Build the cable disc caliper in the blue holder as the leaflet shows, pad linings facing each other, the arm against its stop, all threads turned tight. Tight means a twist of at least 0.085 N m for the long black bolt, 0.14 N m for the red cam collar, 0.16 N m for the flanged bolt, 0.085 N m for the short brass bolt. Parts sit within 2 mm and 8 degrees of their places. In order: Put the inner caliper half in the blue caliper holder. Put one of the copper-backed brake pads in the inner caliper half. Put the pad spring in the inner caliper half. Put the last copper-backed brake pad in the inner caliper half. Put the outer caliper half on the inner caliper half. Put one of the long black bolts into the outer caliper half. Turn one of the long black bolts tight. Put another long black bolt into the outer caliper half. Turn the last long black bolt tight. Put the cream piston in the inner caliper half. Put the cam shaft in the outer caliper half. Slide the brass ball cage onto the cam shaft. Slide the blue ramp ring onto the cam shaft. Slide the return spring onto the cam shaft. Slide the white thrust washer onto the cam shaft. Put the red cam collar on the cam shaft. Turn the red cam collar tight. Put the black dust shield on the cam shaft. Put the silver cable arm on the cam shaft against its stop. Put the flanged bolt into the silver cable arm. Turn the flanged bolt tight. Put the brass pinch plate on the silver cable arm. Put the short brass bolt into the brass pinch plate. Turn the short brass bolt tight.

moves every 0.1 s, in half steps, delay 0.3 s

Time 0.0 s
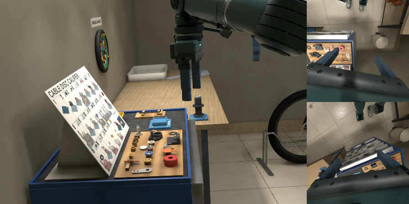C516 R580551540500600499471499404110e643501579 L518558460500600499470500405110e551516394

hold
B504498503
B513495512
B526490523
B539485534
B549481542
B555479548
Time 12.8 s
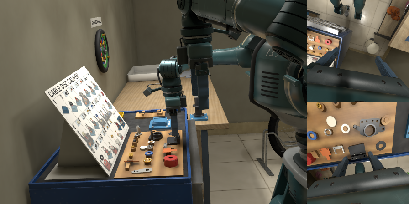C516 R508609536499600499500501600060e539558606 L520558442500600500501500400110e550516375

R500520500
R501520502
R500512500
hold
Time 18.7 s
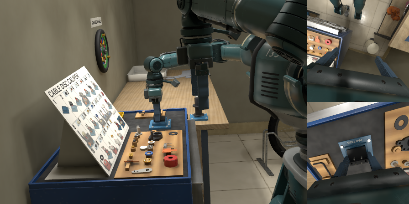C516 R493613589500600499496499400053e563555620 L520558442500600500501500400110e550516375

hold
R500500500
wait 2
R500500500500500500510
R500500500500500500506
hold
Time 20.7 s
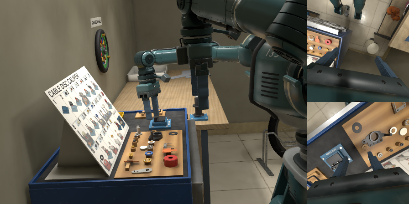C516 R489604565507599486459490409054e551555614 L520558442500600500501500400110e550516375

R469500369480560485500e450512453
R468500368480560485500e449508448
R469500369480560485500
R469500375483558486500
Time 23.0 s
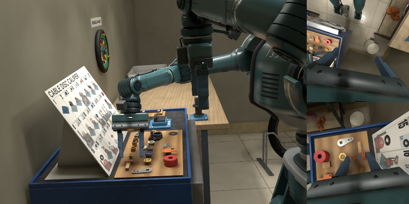C516 R474612497498587451400496497049e522566584 L520558442500600500501500400110e550516375

R501512502
hold
R500502500
R500500500500500500460
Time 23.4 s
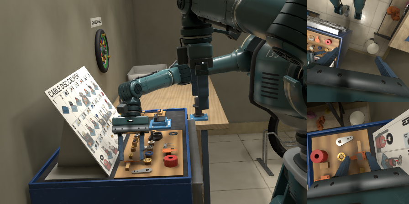C516 R474614497497587451400495497049e522567584 L520558442500600500501500400110e550516375

R500500500500500500460
R500500500500500500460
R500500500500500500490
R500500500500500500490
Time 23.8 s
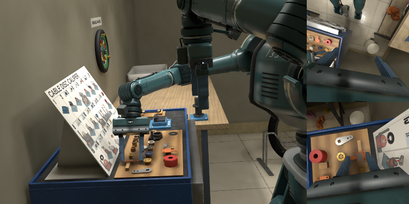C516 R474615497497587451400495497045e522568584 L520558442500600500501500400110e550516375

R500500500500500500490
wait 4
R501476502e497480503
R508454509504500499500
R535458542517502499500
R564480577529504497500
R580494600536506496500
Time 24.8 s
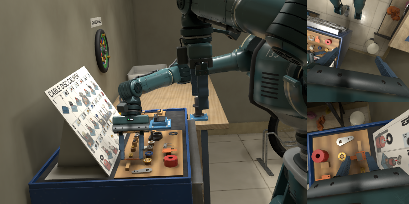C516 R474612497497587451400495497045e522566584 L520558442500600500501500400110e550516375

R588500609540508495500
R588502609542506494500
R580502600539506494500e539472543
R564506580530504496500
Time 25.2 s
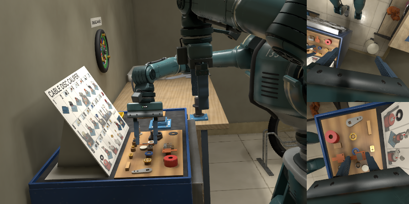C516 R488608514497596471400497500045e527559594 L520558442501600500501500400110e550516375

R546512558523504496500
R528524534513502497500
R512532514
R503536503502500499500
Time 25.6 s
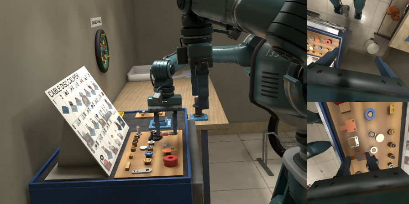C516 R503609533499600496400499504045e536554604 L520558442500600500501500400110e550516375

R500532500
R500520500
R500508500500500500510
R500500500500500500508
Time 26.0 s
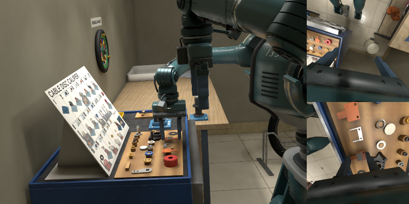C516 R505616536500600500400500504045e538556605 L520558442500600500501500400110e550516375

hold
hold
R500500500
hold
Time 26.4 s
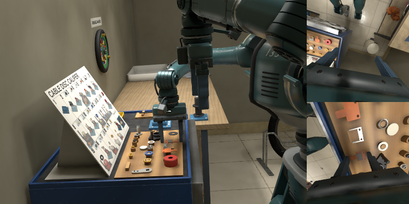C516 R505617536500600500400500504053e537557605 L520558442500600500501500400110e550516375

hold
R500488500500490500481
R499478498500478500500
R499482498500454500500
R497494500500430500500
R496500501500412500500e497494497
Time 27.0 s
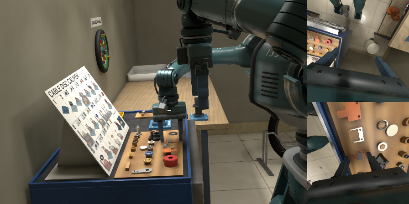C516 R505616536500600500400500499048e537557605 L520558442500600500501500400110e550516375

R494500499500404500500
R494500499500400500500
R494502499500400500500
R494500499498406501500e499496498
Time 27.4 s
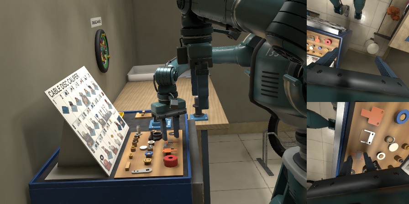C516 R504614536500600500414500448034e537555605 L520558442500600500501500400110e550515375

R497500500497416500500
R498500501500436500500
R500502500500458500500
R500500500500478500500
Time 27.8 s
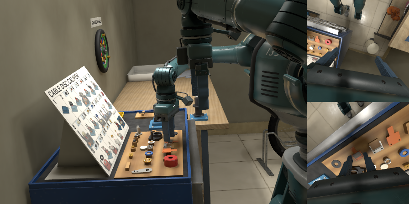C516 R503614536499600499469499405034e537555604 L520559442501600500501500400110e550515374

R500500500
hold
hold
hold
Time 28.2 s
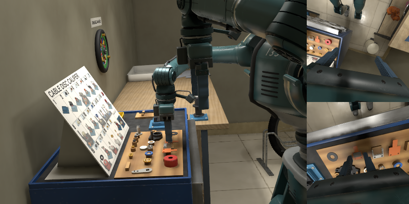C516 R503614536500600499496499400034e537555605 L520558442500600500501500400110e550515374

R501504502500498500500
R503510503
R501514502
R500514500502500499500
R500510500
R500504500500500500500
